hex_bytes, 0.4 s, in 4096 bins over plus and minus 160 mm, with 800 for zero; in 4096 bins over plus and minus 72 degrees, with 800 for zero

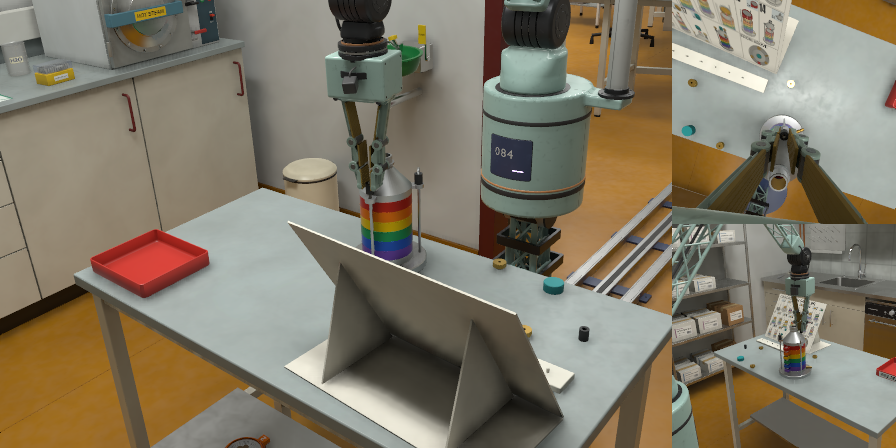R 31 530 1294, 0 100 0, -87 0 49, 15. Base. Camera 756, -3 44 90, 100 6 0

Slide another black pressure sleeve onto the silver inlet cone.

7F7802875800800800F39800800800
